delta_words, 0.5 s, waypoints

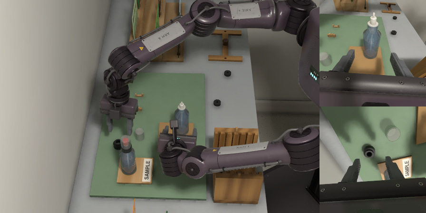R -160 1211 1045, -4 99 -14, 97 0 -25, 54. L 35 1197 1021, 13 42 90, 99 0 -14, 78. Base. Camera 1300, -2 73 69, 100 3 0

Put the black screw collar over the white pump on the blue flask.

R left 12 down 6 near 6 tipnear 1 cw 13 tipleft 1 L right 0 B500500500
